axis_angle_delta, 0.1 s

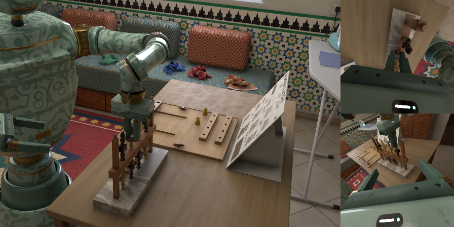R 462 -158 264, 36 88 -33, 93 -38 0, 110. L 544 76 208, -1 1 -100, -91 -42 0, 14. Base. Camera 1219 -505 752, -60 66 -46, 72 69 6

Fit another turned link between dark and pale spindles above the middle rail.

right position: 0.0 0.0 0.0; rotation: 0.11 0.44 -0.89 0.1
left position: -0.1 0.1 0.0; rotation: -0.48 0.82 -0.30 0.1; gripper: 0.0
